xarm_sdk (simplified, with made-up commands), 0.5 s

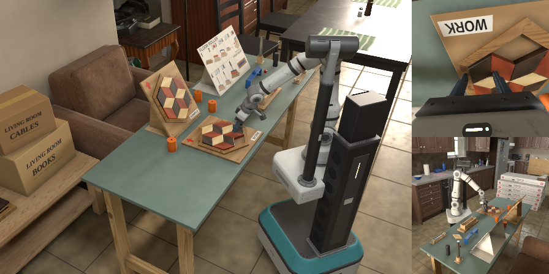R 277 350 43, 28 22 -93, -62 78 0, 58. Base. Camera -1179 1068 1179, 75 -28 -60, -35 -93 0
arm.set_servo_cartesian([276.6, 349.8, 43.5, -179.8, 20.9, -141.3])
arm.set_gripper_position(449)
base.move(0.0, 0.0, 0.0)

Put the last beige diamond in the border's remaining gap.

arm.set_servo_cartesian([280.3, 345.5, 72.0, -179.7, 20.9, -141.3])
arm.set_gripper_position(527)
base.move(0.2, 0.0, 0.0)
